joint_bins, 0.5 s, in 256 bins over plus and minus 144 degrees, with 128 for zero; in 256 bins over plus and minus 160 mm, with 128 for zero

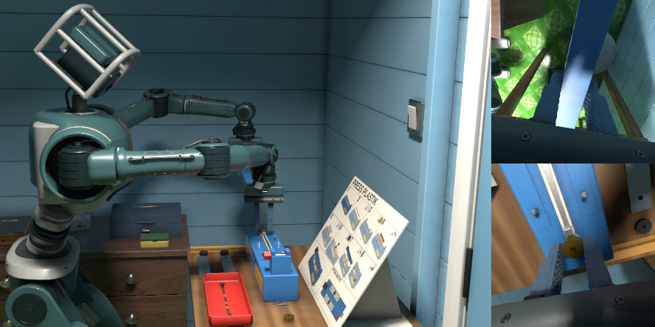R joints 92 -1 -100 59 -84 83 155, 526 46 901, 0 0 -100, -100 9 0, 24. L joints 111 57 -116 77 103 -85 -73, 519 406 972, 0 -1 -100, 100 -1 0, 25. Torso joints 366. Base. Camera 230 -1763 1477, 13 97 -21, 99 -13 2

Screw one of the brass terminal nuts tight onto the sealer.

127 128 129 128 127 129 83 89 128 128 128 128 128 128 128 0 128 128 128 128
